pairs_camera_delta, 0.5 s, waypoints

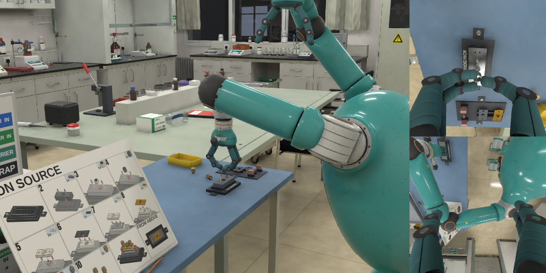R 223 -275 1331, -9 100 1, 93 9 -36, 126, tips 0 -75 146, 12 74 147, -12 74 147. L 64 114 1610, 1 97 25, -86 -12 49, 4, tips 0 13 129, 12 -9 131, -12 -7 131. Base. Camera 567, -1 -97 -24

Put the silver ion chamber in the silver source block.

R: middle middle_x=+0 middle_y=+0 middle_z=+0 | L: position x=+0 y=+17 z=+1 rotation rx=+0.1 ry=+5.3 rz=+1.4 grip=-4 thumb thumb_x=+0 thumb_y=-4 thumb_z=-2 index index_x=+0 index_y=+4 index_z=-2 middle middle_x=+0 middle_y=+2 middle_z=-1
